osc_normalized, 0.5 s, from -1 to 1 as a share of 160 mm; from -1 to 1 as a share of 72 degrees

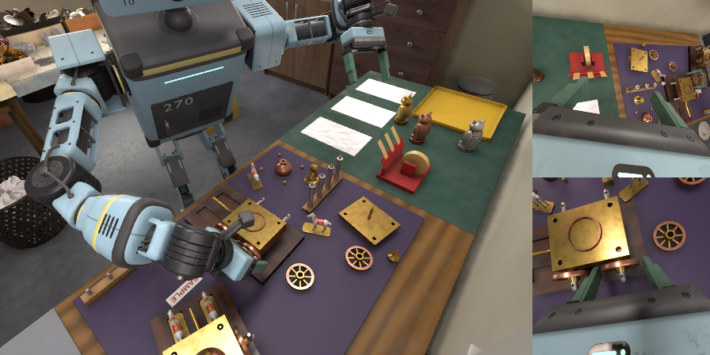R 613 -90 831, -17 54 -82, 95 31 0, 72. L 440 390 1047, 64 -17 -75, -6 -98 18, 110. Base. Camera 929 -213 1399, -62 35 -70, 52 86 -3

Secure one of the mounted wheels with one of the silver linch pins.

[-0.122, -0.391, 0.287, -0.097, -0.041, 0.014, -0.31, 0.000, 0.000, 0.000, 0.000, 0.000, 0.000, -1.00, 0.000, 0.000, 0.000]
